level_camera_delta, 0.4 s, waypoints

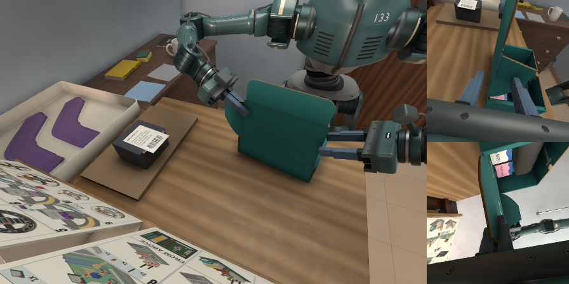R 66 350 441, 72 48 -51, 57 0 82, 2. L 245 366 327, -72 47 51, 58 0 82, 45. Base. Camera 526, -4 73 69, 100 5 0

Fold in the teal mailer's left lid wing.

R501500499500500500498 L471499515500500500480 B500500500
